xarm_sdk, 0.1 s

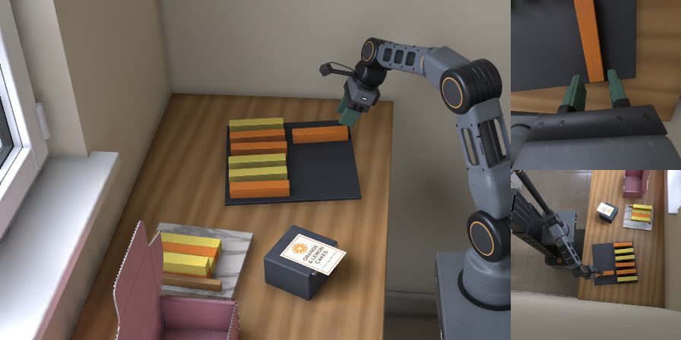R 394 -396 75, 42 6 -91, 13 -99 0, 38. Camera 388 1377 1292, 11 -78 -61, -99 -9 -6
arm.set_servo_cartesian([394.1, -396.1, 75.4, -179.8, -25.1, 7.3])
arm.set_gripper_position(340)

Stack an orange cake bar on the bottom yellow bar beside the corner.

arm.set_servo_cartesian([396.4, -394.0, 68.3, -179.9, -25.1, 7.2])
